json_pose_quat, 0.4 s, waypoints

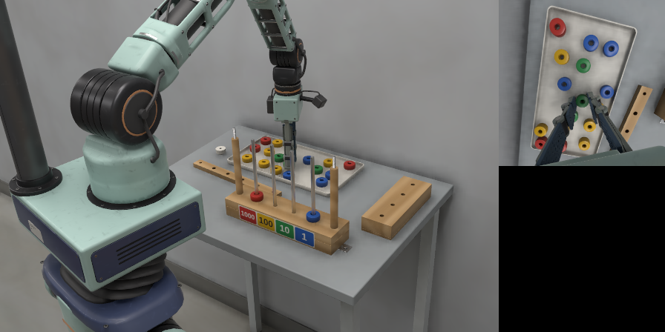R 569 178 32, 0 0 -100, -79 -62 0, 28. Base. Camera -379 -819 781, 55 68 -49, 75 -66 -7
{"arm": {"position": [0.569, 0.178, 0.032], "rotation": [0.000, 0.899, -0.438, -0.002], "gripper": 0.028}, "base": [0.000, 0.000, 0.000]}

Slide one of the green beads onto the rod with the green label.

{"arm": {"position": [0.549, 0.156, 0.096], "rotation": [0.002, 0.877, -0.481, -0.003], "gripper": 0.022}}
